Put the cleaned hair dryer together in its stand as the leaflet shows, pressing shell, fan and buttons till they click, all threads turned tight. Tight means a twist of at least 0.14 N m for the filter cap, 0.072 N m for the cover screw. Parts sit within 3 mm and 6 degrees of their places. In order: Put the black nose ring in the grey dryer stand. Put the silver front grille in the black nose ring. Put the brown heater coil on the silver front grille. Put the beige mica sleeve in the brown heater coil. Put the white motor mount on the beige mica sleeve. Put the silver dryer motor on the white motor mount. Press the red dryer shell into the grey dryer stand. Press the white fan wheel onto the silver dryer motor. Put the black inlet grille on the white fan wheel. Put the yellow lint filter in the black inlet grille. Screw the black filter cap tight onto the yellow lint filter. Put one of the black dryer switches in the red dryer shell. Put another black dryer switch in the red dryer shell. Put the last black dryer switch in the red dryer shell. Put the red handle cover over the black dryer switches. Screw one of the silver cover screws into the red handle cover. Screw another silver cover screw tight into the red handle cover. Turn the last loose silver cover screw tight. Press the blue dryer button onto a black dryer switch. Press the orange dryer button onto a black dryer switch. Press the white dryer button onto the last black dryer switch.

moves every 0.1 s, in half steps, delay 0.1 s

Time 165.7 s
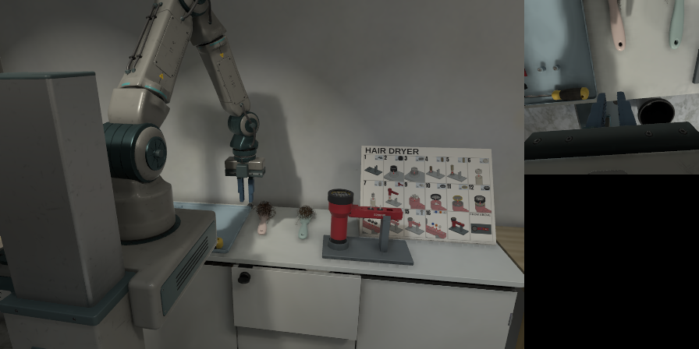C518 R483603506501600500598499478016e454465479

R391538518
R391538518
R391540518500502500500
R393540518
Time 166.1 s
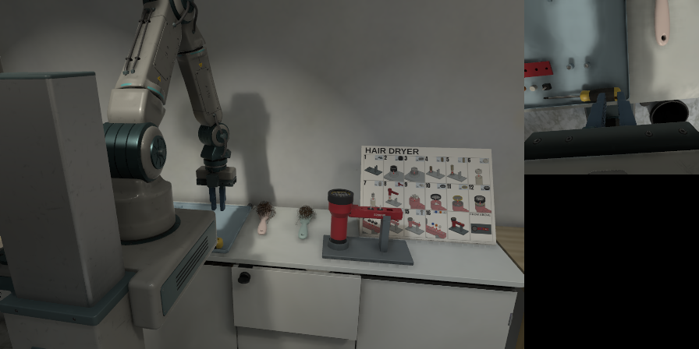C518 R461611509500600500598500478016e444469486

R393540518
R393540518
R397540517
R407536516
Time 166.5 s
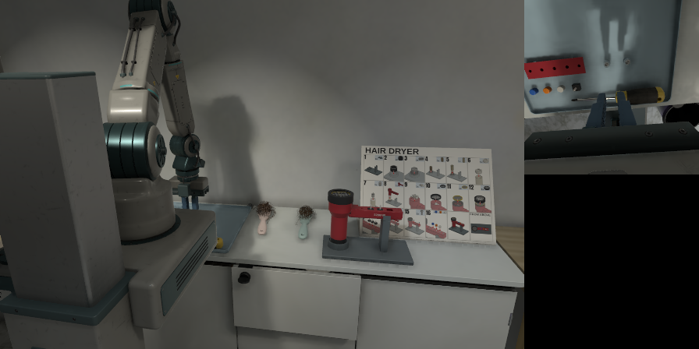C518 R439620513501600500597499477016e431475493

R421532514500500502500
R439522510
R459516507
R480506505
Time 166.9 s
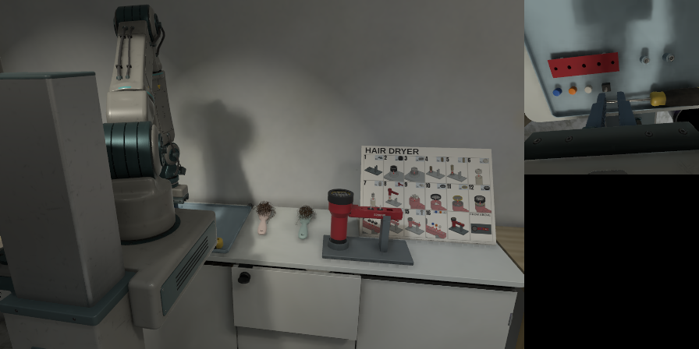C518 R426625515500600500597500477016e422479497

R494502501
hold
hold
R500520502500498500500
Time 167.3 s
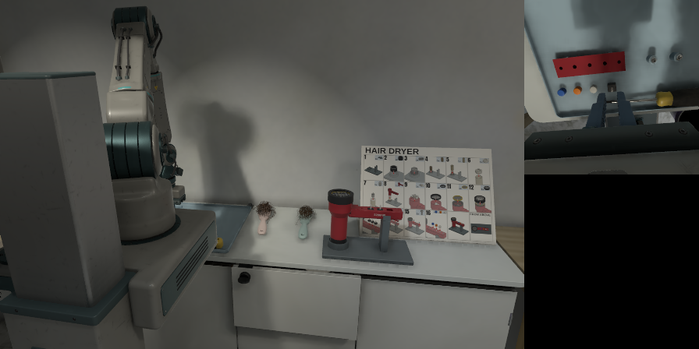C518 R426625515500600500597500477016e422480497

R500538502500496500500
R502544502
R502532502
R500518500
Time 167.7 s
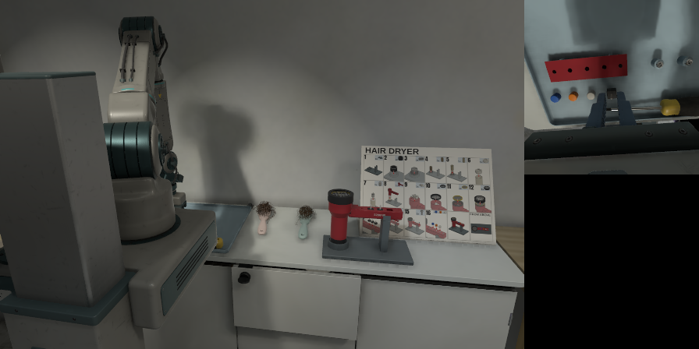C518 R426632515500600500598500479016e424486502

R500508500
hold
R500500500
hold
R500500500500500500484
hold
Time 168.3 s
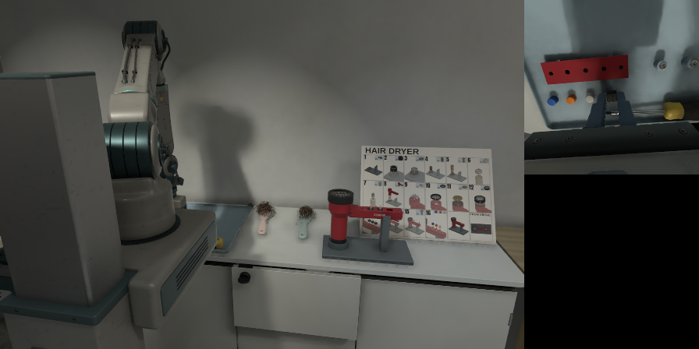C518 R426633515500600500598500479016e425487503

hold
hold
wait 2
R500484500
R504468499
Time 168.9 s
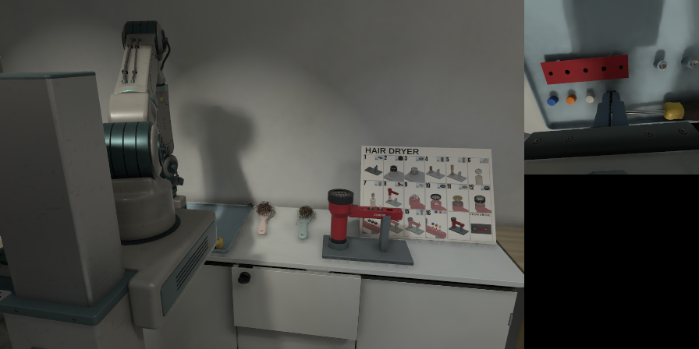C518 R426633515500600500598500479002e425486502

R520450495
R541440493
R567436489e522446455
R587436485e536448453
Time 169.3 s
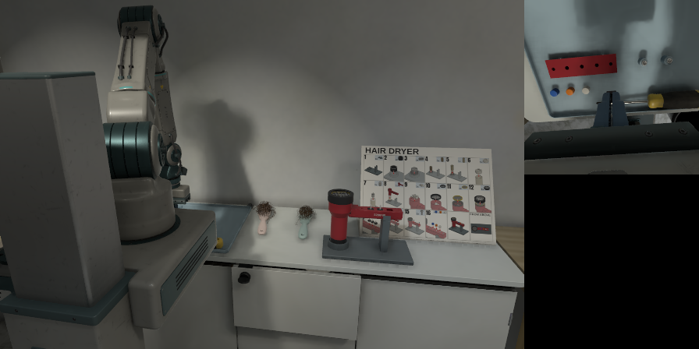C518 R433621514500600500598500479002e427476494

R598442481e549454455
R605446483e553460457
R607452482e553466461
R609454482
